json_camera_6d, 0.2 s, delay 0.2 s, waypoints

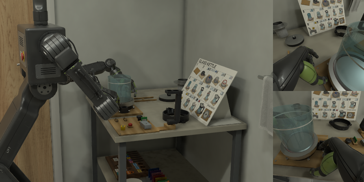R -140 71 2085, -4 65 76, 100 -1 6, 47, tips 15 4 125, 15 89 126, 6 44 75, -10 40 66, -21 39 59. L -51 23 2286, 2 94 -35, -100 1 -5, 46, tips 16 -6 125, 15 -89 125, 6 -44 74, -10 -40 66, -21 -39 59. Base. Camera 623, 0 -97 -24
{"right": {"position": [-0.140, 0.071, 2.085], "rotation": [-0.051, -0.760, 0.648, 0.998, -0.012, 0.065], "gripper": 0.047, "thumb": [0.015, 0.004, 0.125], "index": [0.015, 0.089, 0.126], "middle": [0.006, 0.044, 0.075], "ring": [-0.010, 0.040, 0.066], "little": [-0.021, 0.039, 0.059]}, "left": {"position": [-0.051, 0.023, 2.286], "rotation": [0.042, -0.346, -0.937, -0.999, 0.009, -0.048], "gripper": 0.046, "thumb": [0.016, -0.006, 0.125], "index": [0.015, -0.089, 0.125], "middle": [0.006, -0.044, 0.074], "ring": [-0.010, -0.040, 0.066], "little": [-0.021, -0.039, 0.059]}, "base": [0.000, 0.000, 0.000]}

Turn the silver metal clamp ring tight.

{"right": {"position": [-0.072, 0.067, 2.096], "rotation": [-0.224, -0.756, 0.614, 0.960, -0.064, 0.271], "gripper": 0.047, "thumb": [0.015, 0.004, 0.125], "index": [0.015, 0.089, 0.126], "middle": [0.006, 0.044, 0.075], "ring": [-0.010, 0.040, 0.066], "little": [-0.021, 0.039, 0.060]}, "left": {"position": [-0.119, 0.026, 2.275], "rotation": [0.207, -0.351, -0.913, -0.969, 0.057, -0.242], "gripper": 0.046, "thumb": [0.016, -0.005, 0.125], "index": [0.015, -0.089, 0.125], "middle": [0.006, -0.044, 0.074], "ring": [-0.010, -0.040, 0.066], "little": [-0.021, -0.039, 0.059]}, "base": [0.000, 0.000, 0.000]}
